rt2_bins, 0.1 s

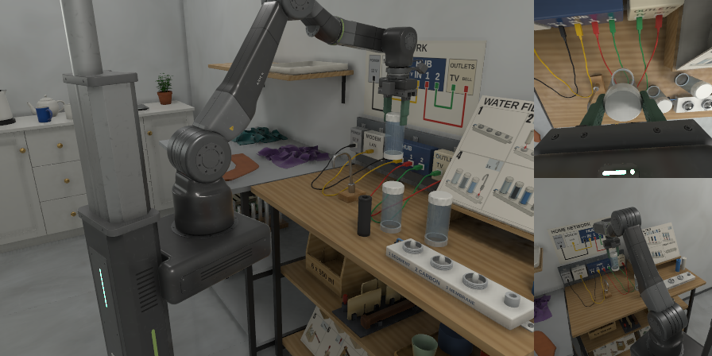R 655 -175 1078, 0 -1 -100, -29 -96 1, 56. Base. Camera -503 -806 1344, 66 68 -33, 71 -71 -3

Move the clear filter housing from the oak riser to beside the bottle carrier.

0 134 142 124 128 128 128 140 128 128 128
